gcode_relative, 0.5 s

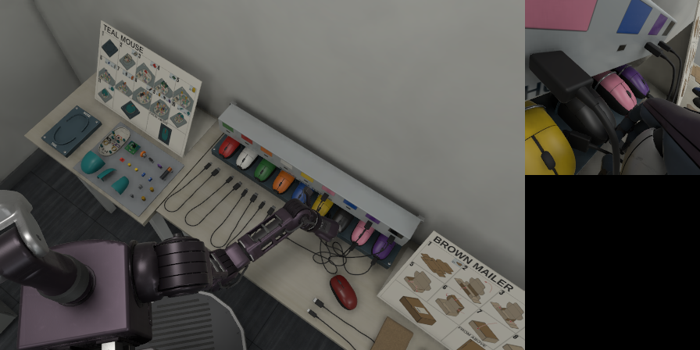R 245 -557 47, 20 -12 -97, -50 -86 0, 5, tips 14 27 91, 15 52 92, 5 36 62, -8 34 56, -18 33 50. Base. Camera -133 -266 1293, 43 -9 -90, -17 -99 2

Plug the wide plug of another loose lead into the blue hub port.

G91 G1 X0.0 Y0.0 Z0.0 A0.0 B0.0 C0.0 S4.4
M100 (thumb) 1.2 -0.1 0.0
